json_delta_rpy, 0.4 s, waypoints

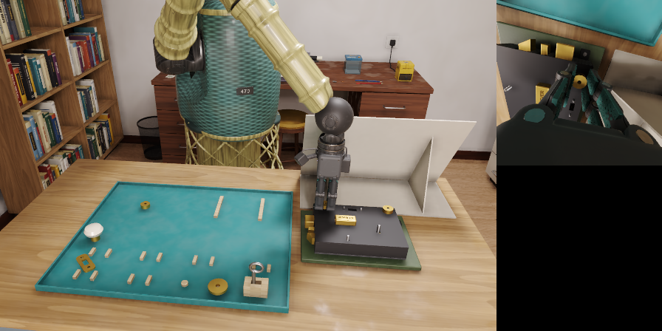R 706 90 76, -1 0 -100, -91 41 1, 21. Base. Camera 1492 -305 641, -85 21 -48, 24 97 0

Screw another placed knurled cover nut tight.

{"arm": {"position": {"x": 0.2, "y": -0.1, "z": -0.3}, "rotation": {"roll": -0.6, "pitch": -0.3, "yaw": -6.8}, "grip": 0.30}}
